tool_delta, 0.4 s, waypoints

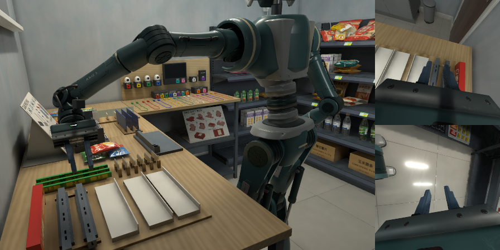R 388 640 1405, -43 87 23, -62 -47 63, 34. L -278 283 625, 34 70 -63, -89 1 -47, 29. Base. Camera 1274, -1 28 96, 100 4 0

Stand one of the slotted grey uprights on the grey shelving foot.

R500500500 L500499500500500500500 B502506483
